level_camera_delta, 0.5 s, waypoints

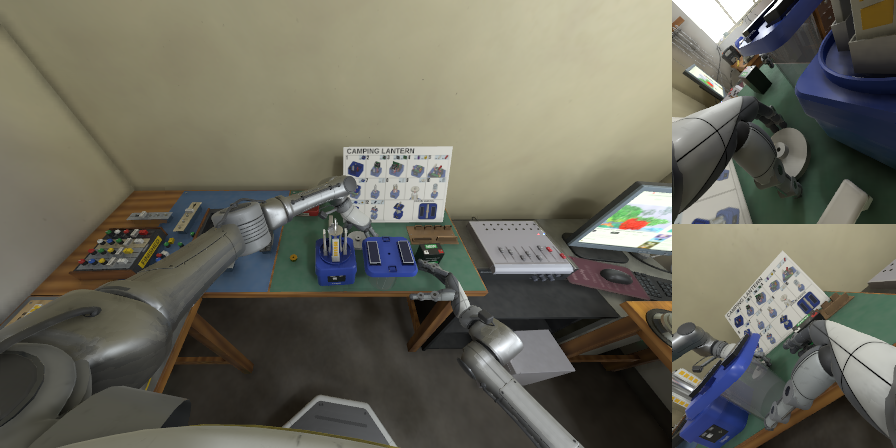R 249 607 353, -89 19 42, 43 1 90, 104, tips 9 -11 133, 25 111 135, 7 113 135, -11 113 132. L 81 664 553, 3 100 1, -92 2 39, 89, tips 10 3 134, 26 -102 135, 6 -103 135, -11 -46 61. Base. Head 8 46. Camera 679, 0 72 69, 100 0 0

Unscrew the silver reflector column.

R500500500500500500499t500500500i500501500m500499500r500500500 L500478500500500500506t499502500i500497500m500499500r500502510 B500500500
